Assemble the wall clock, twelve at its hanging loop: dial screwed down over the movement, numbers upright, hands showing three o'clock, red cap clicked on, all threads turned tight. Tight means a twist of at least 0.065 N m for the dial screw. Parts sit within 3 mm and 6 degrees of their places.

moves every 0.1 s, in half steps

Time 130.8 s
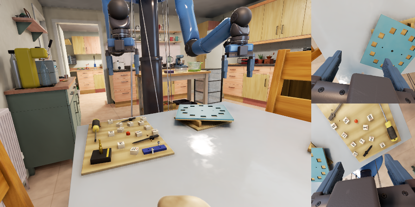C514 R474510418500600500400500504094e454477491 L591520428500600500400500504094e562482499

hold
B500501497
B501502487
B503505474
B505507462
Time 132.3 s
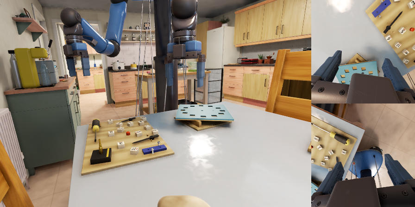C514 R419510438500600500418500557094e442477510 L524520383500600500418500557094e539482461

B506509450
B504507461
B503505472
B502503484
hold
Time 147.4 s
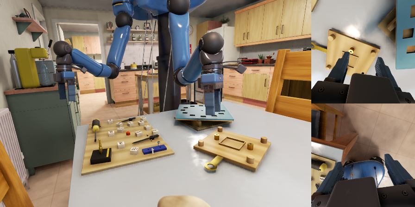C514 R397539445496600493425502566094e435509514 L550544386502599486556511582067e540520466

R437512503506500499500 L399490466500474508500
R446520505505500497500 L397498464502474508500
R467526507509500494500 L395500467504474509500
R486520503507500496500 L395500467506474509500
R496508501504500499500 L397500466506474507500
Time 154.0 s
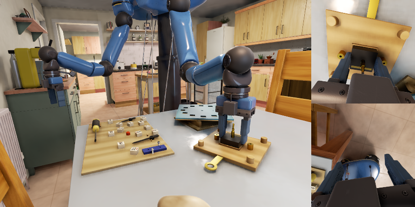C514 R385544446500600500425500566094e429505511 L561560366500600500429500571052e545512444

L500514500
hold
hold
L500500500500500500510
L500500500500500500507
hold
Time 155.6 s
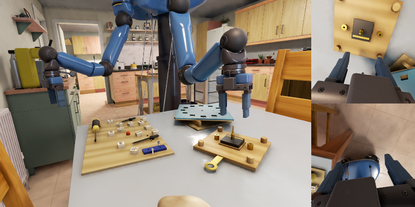C514 R385544446500600500425500566094e429505511 L568545381504599491430509570059e545517455

L539504582493500497500
L536510574493500497500
L526518554
L513522532
R500500500 L505514513
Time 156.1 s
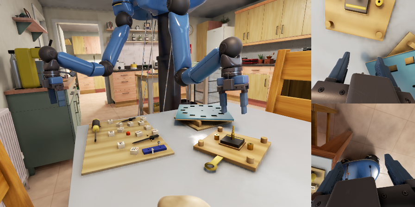C514 R385544446500600500425500566094e428505511 L575549396505599487430513570059e542520471

hold
L502500500
hold
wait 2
B499498501
B497492505
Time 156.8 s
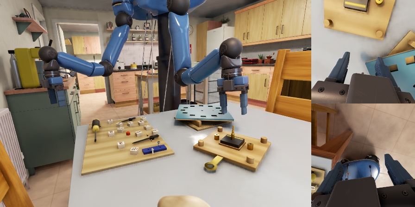C514 R385544446500600500425500566094e428505511 L575549396505599487430513570059e542520472

B495483511
B492473517
B489465522
B487459526
B486454529
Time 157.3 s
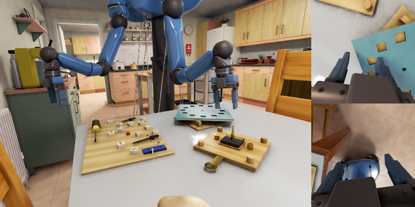C514 R382544453500600500420500560094e422505519 L576549418506599488424513564059e538520488

B486450532
B485448533
B485448534
L498498500 B485449533
B486451531
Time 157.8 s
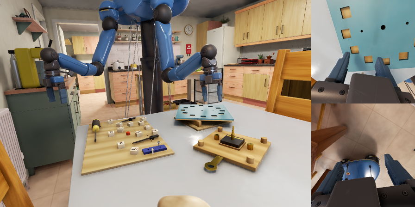C514 R377544462500600500413500549094e408505532 L573549451508599488417513554059e527520516

B487456528
B489462525
B491469520
B493477515
B495486509
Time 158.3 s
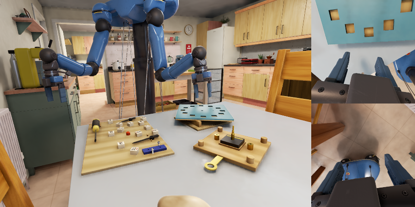C514 R373544467500600500409500542094e397505540 L569549471509599489413513547059e517520534

hold
hold
hold
hold
hold
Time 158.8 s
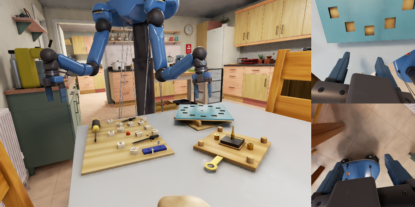C514 R373544466500600500409500542094e396505541 L570549472509599489413513547059e516520535

hold
hold
hold
hold
L520502498497494495491
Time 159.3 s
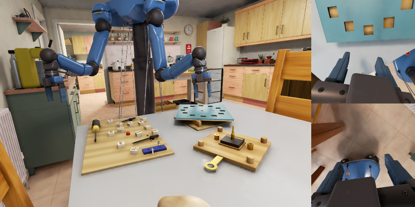C514 R373544467500600500409500542094e396505541 L570549472509599489413514547059e516520536

L538504496493488487500
L556504496491484477500
L573504497490482471500
L582502499488480470500
L582498503488480470500
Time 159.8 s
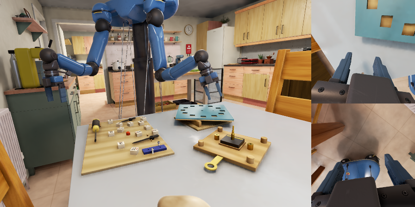C514 R373544467500600500409500542094e396505541 L588550471534593483412537530050e516520537

L581494506487482468500
L579488508489484466500
L578484510489486466500
L576480513488486464500
L574476513488488464500
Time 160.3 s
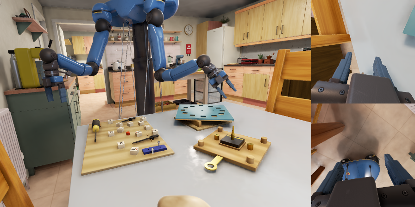C514 R373544467500600500409500542094e396505541 L609547474563575481425565512050e515521538

L570472514488490464500
L566468515488494464500
L562466514490496461500
L556462513490498461500
L549460510492500463500
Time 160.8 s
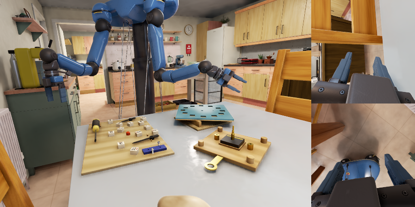C514 R373544467500600500409500542094e396505541 L626537477585547478452588502050e514521540

L542458508492504463500
L536458505492506463500
L527460503492510463500
L520460498495514464500
L511462494495516466500
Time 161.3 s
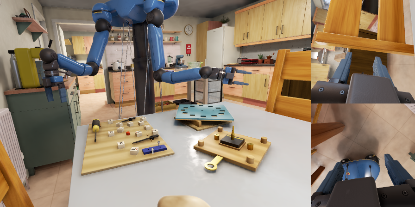C514 R373544467500600500409500542094e396505541 L634527478593518469481598499050e513521541

L504466489497518466500
L492474483498522470500
L483480479498526472500
L477486476501530475500
L470494476501532477500
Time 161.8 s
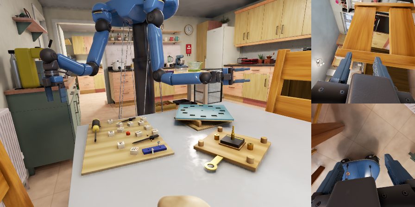C514 R373544467500600500409500542094e396505541 L630521472583491446510599498050e512521543

L462502473502532481500
L454510473503534485500
L448516474505536487500
L444524477506538491500
L440532478507538494500
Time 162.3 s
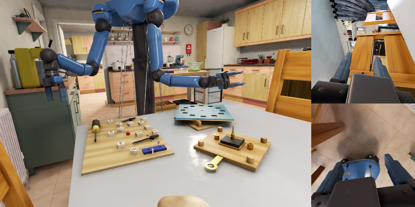C514 R373544467500600500409500542094e396505541 L617525465559485421521598497050e510521544

L437536480507536496500
L434538485508538498500
L430542490508538500500
L429544494509538504500
L428546499509536506500
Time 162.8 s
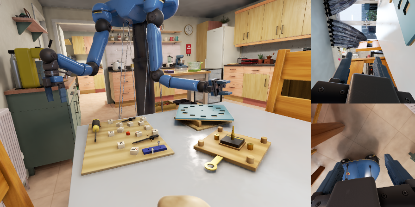C514 R373544467500600500409500542094e396505541 L598537462529492405519598497050e508521544

L427546503510536508500
L424546508510536510500
L425544514510536510500
L424542518511536512500
L423536522511536512500
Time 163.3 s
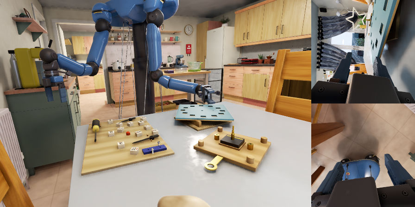C514 R373544467500600500409500542094e396505541 L579548465499501400510599501050e507521545

L424530526510534510500
L441528522508526511500
L462526516506516511500
L483516508504508507500
hold
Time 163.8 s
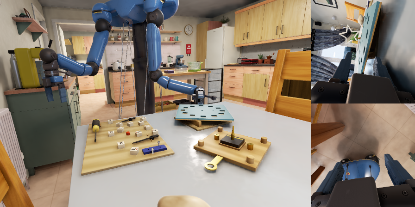C514 R373544467500600500409500542094e396505541 L565556470478507403501600507050e506521545

L500500500
hold
L500498498
L497498486
L494500473
L493500465
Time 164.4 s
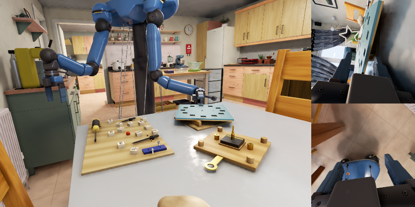C514 R373544467500600500409500542094e396505541 L564556467478507403502600507050e506521545

L492500463
L493500465
L492498473
L495498485
hold
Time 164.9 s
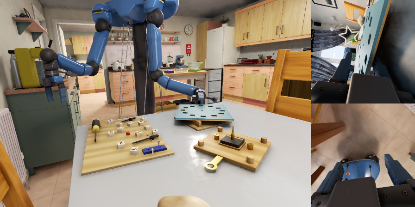C514 R373544467500600500409500542094e396505541 L563555458478507403502600507050e507521545

hold
L500500502500500500460
L500500500500500500460
L500500500500500500460
hold
L500500502500500500461
L500498500
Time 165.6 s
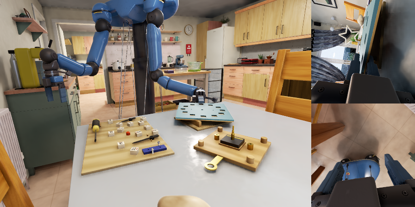C514 R373544467500600500409500542094e396505541 L563556459478507403501600507010e507521545

L500498500
hold
hold
hold
L500498500
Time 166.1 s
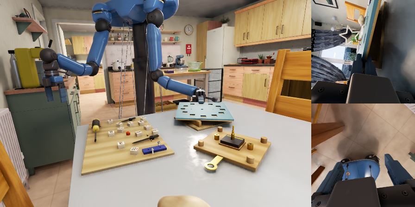C514 R373544467500600500409500542094e396505541 L563555459478506403501600506009e507521545

L500486500500502500500
L500474500498500500500
L500464502494500501500
L500462502492500502500
L500462500492500502500
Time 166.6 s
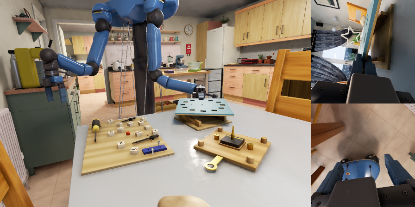C514 R373544467500600500409500542094e396505541 L563549459478505403501600505009e506521545

L500464500492500502500
L500466500
L500470500494500501500
L498480500
hold
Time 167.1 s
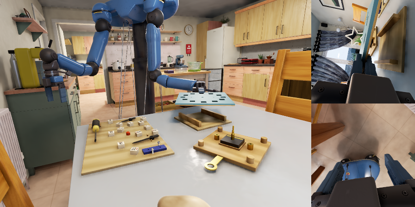C514 R373544467500600500409500542094e396505541 L563542459478501402500600501009e504521546

L500498502496500501500
hold
hold
hold
B504505500
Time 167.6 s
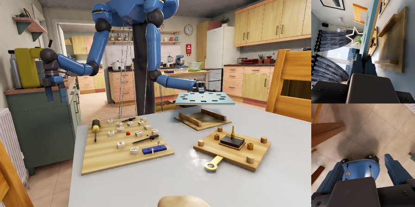C514 R373544467500600500409500542094e396505541 L563542459478501402500600501009e504521546

B511514500
B518525499
B524533499
B530540499
B534545499
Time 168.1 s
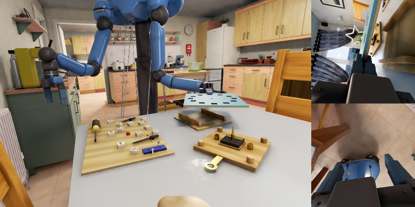C514 R381544452500600500409500542094e404505526 L571542443478501403500600501009e513521531

L500498498496500501500 B535548499
B535547499
B534545498
B531541498
B526535499
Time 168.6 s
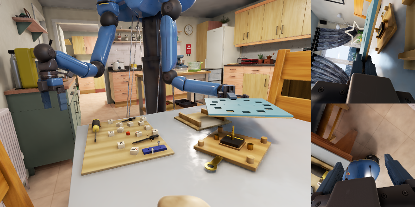C514 R395544424500600500410500543094e419505498 L585542414477500403500600500009e527521502

B520528500
B514519500
B507509500
hold
hold
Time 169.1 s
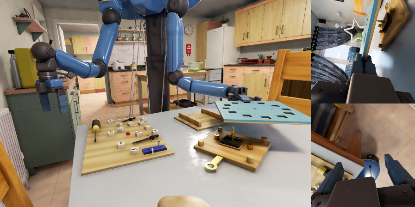C514 R401544414500600500410500543094e424505488 L590542404477500403500600500009e533521492

hold
hold
hold
hold
hold
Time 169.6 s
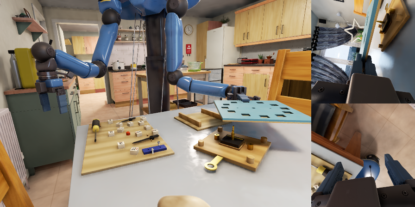C514 R400544414500600500410500543094e424505488 L590542405477500403500600500009e533521493

hold
hold
L494498489498508500500
L486500474498518500500
L478500462498526500500
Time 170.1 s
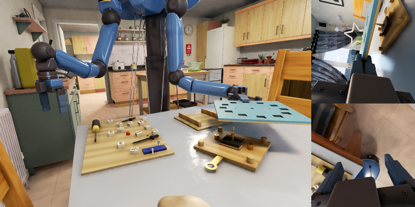C514 R400544415500600500410500543094e424505488 L589542402471500404500600500009e536521491

L472500453498532500500
L471500451498534500500
L472502453498534500500
L472506453498534500500
L474506452498534500500
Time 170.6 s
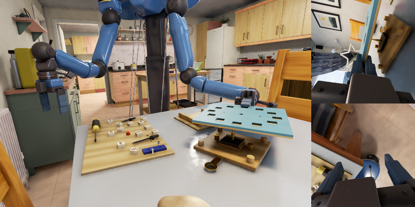C514 R400544414500600500410500543094e424505488 L581543389442500419500600499009e552519480

L478504462498528500500
L484504473498520500500
L491502486
hold
L498496502500500502500
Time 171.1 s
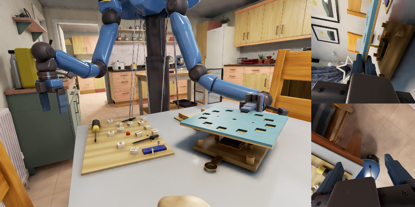C514 R400544414500600500410500543094e424505488 L577545382430500429500600499009e561516471

hold
hold
hold
hold
L502496502
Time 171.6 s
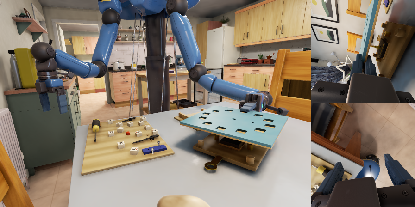C514 R400544414500600500410500543094e424505488 L577544382430500429500600500009e561516471

hold
hold
hold
L498508500
L496520501
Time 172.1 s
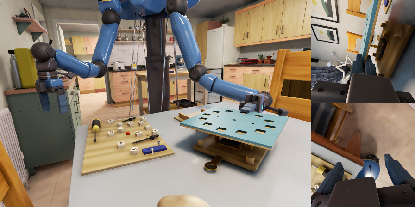C514 R400544414500600500410500543094e424505488 L577546382430500429500600500009e561516471

L498526500
L500526500
L500524500
L498522500
L498518502
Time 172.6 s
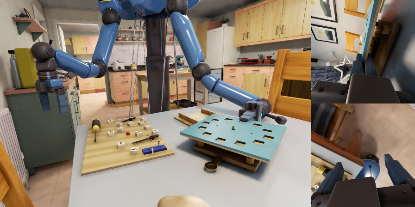C514 R400544414500600500410500543094e424505488 L577553382430500429500600500009e564514468

L500512502
L500504500
hold
hold
hold
L500500502500500500500
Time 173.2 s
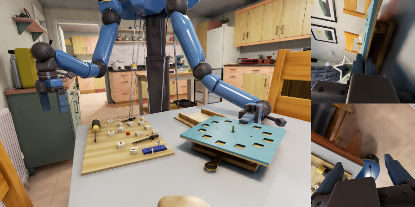C514 R400544414500600500410500543094e424505488 L577555382430500429500600500009e565513468

L500500502503500495500
L498500500505500495500
L498498500504500497500
hold
L500498500
